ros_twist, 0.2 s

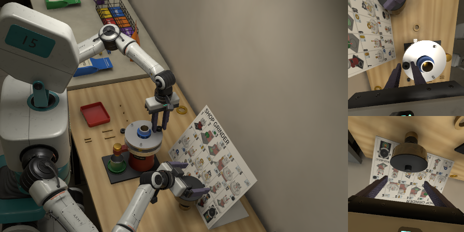R 603 -155 174, 78 34 -53, -40 92 1, 128. L 504 93 208, 0 0 -100, -97 -24 0, 34. Base. Camera 171 -1042 1434, 23 68 -70, 97 -21 12

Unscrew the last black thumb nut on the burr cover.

right_twist: {linear: {x: 0.000, y: 0.000, z: 0.000}, angular: {x: 0.00, y: 0.00, z: 0.00}}
right_gripper: {position: 0.128}
left_twist: {linear: {x: -0.001, y: 0.002, z: -0.002}, angular: {x: 0.00, y: 0.00, z: -2.18}}
left_gripper: {position: 0.034}
cmd_vel: {linear: {x: 0.000, y: 0.000}, angular: {z: 0.00}}
